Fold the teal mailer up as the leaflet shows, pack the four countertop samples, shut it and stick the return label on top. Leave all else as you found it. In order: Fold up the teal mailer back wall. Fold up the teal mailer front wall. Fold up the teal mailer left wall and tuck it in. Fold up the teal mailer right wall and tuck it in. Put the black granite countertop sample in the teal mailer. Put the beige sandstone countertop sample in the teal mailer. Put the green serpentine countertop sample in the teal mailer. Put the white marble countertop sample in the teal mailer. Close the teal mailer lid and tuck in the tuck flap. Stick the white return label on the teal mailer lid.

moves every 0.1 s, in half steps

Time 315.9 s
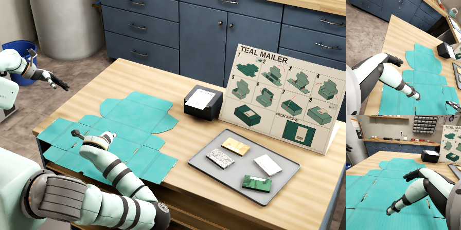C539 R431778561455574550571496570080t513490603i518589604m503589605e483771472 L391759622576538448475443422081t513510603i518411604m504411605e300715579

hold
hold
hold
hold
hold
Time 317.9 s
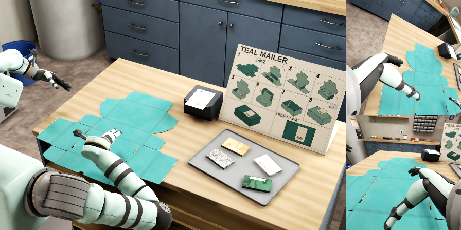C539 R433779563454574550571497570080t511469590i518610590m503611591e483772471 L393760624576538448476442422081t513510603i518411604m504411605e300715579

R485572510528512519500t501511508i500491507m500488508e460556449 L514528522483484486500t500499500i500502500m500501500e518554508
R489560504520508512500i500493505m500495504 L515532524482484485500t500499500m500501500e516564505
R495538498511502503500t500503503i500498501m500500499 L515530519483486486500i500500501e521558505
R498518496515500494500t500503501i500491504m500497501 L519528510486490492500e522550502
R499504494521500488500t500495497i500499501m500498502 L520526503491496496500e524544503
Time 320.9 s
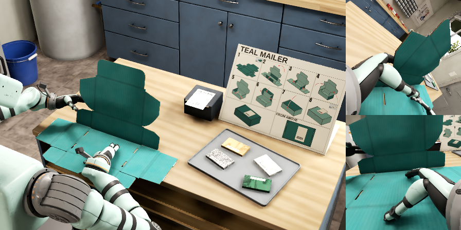C539 R430794565451562562575495565080t514480599i518598599m508599600e476781463 L415769602578502438440478423081t513507604i518413605m504413605e307763568

Rm492497502 L471524434555510484500
Rm491496502 L474540439555508484500i500503501m500502500
Rt498501500 L477552446554506486500
Rm490495502 L482564455553504494500
Rt498502500 L486562467546504497500m499503500
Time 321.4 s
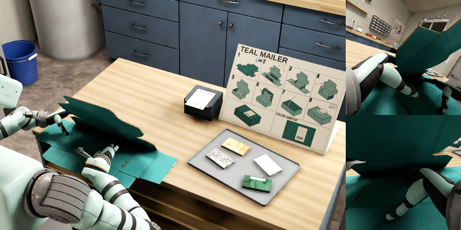C539 R430793565451561562575495566080t513480598i518598599m507600600e476781463 L408779589577522439436522427080t513507604i519415606m504413605e303779552

Rm490495501 L492538481525502500500i499501500
Rt499501500m489494501 Li499500500m498504501
Li499498499
Rm488494502
L505496502496500505500m498505501
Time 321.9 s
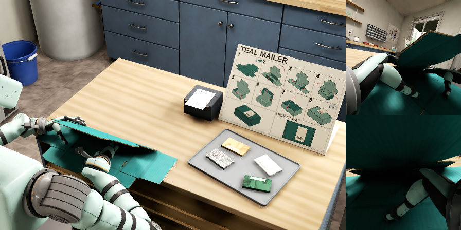C539 R430793565451561562575494566080t513481598i518598599m506599600e476781463 L406785586576531443435535432080t513507604i517415605m504413605e303782548

Rm488493502 L514484513484496513500
L523476526471492523500m498505500
Rt500500501 L525476534467490527500m498503500
R502510499m488493502 L524482535469490531500
Rt501500501 L521490534471490530500m499501500
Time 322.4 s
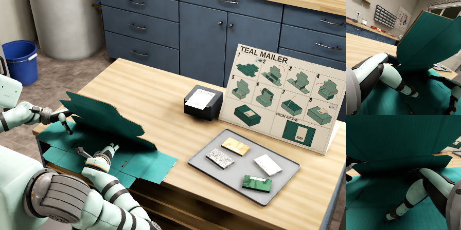C539 R430793565451561562575494566080t513481599i518598599m505599600e476781463 L411781591574532441436510424079t513507604i517414605m502416605e302769562

Rt501500500m488493502 L515496535474494528500
L509500536476496527500m501500500
Rt499500500m487492501 L498502538478498523500
L478506535484500516500m501499500
L459506534491500512500m501498500
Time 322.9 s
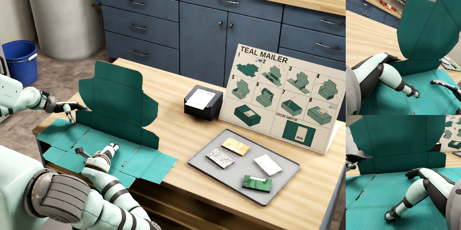C539 R430793565451561562575493566080t513481599i518598599m504599600e476781463 L412782601569535436440477423079t513507604i517414605m503416605e306756572

L449506532494500510500e486480503
L454506528495502507500e488484502
L474502514
hold
Rt500500499
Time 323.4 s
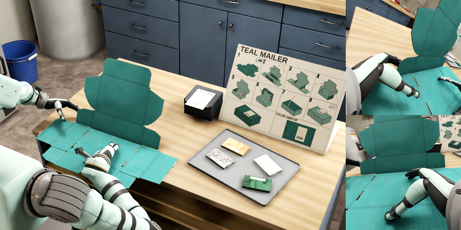C539 R430793566451561562575493566080t513481599i518598599m503599600e476781463 L401784608566536434441469425080t513507604i517414605m504415605e303754572

Rm488491502
hold
hold
L496494477504492498500
L488490449509482495500
Rm488491503 L492488431512478493500
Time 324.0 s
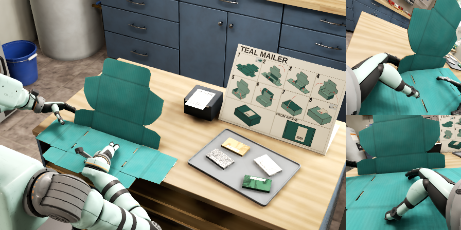C539 R430793566451561562575493566080t513481598i518598599m503599600e476781463 L400783602572537442448474419081t513507604i517413604m504415605e296752570

L502486428514480492500i501501501
L517488436512484493500
L533490443510490492500i501504501e498494501
L544490451509494495500e514564479
L554492466507490501500i500504501e535596472
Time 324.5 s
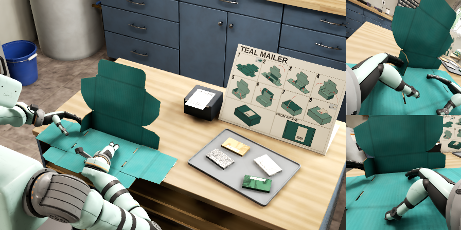C539 R430793565451561562575493566080t513481598i518598599m503599601e476781463 L407781587581538455457485411080t513507604i518414605m504415605e291752567

L564498483506484506500e556592476
L568506495505480509500i500502501
L568514504506476511500
Rm488490501 L563524511503474510500
L552526512501476506500i500499500
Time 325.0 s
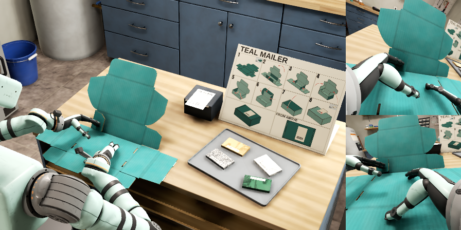C539 R430793566451561562575493566080t513481598i518598599m503598601e476781463 L424784587585546473477486404079t513507604i518416606m504415605e309773560

L530516509502486504500
L500500500501500502500
L460476494499516498500
L433462498499528494500m499499500
L422470515496532493500
